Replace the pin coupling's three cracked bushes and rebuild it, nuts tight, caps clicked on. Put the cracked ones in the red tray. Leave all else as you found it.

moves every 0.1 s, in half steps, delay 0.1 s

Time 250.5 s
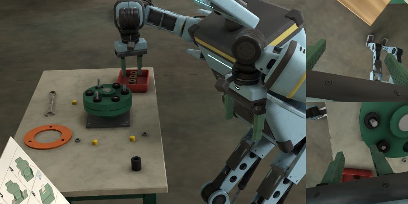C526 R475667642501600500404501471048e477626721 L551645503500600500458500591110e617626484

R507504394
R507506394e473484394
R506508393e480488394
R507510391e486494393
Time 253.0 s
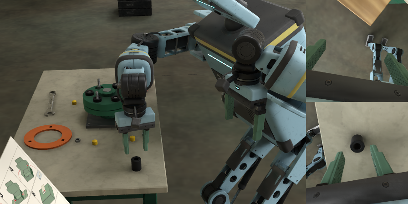C526 R480690546500600500404500471048e487633623 L551645503500600500458500591110e617626484

R500536500
R502528501
R502522501
R500512500
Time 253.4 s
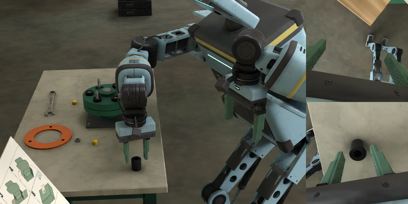C526 R481697546500600500404500471048e487637623 L551645503500600500458500591110e617626484

hold
hold
R500498500500500500475
hold
R500500500
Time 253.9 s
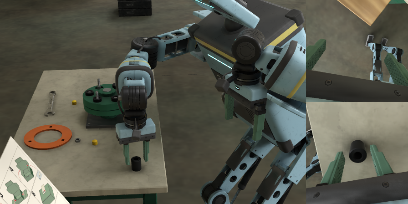C526 R481698546500600500404500471044e487638623 L551645503500600500458500591110e617626484

hold
hold
hold
R499480504500500500495
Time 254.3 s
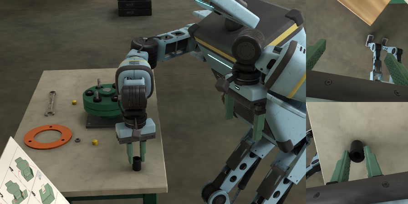C526 R481698546500600500404500471027e487637623 L551645503500600500458500591110e617626484

R495458514
R484448535
R475452561
R467454580e448466578
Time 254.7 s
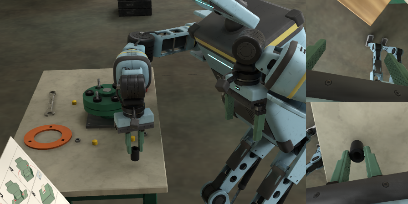C526 R479689551500600500404500471026e484634627 L551645502500600500458500591110e617626484

R464456590e450466590
R465458593e456470592
R465460593e463478589
R465462593e470482589
